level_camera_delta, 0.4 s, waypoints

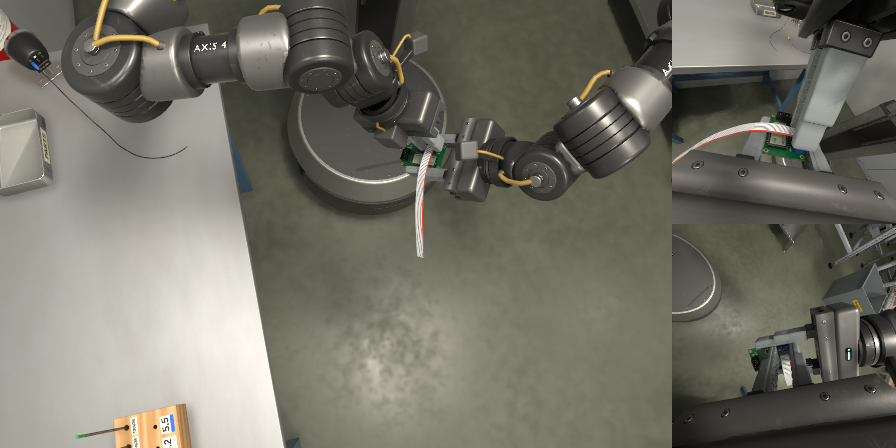R 140 733 341, 57 82 -6, 76 -55 -34, 16. L 133 774 336, -71 63 33, 31 -14 94, 39. Camera 961, 0 96 28, 100 0 0

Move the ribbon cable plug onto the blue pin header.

R504507500500500500484 L495496500500500500490
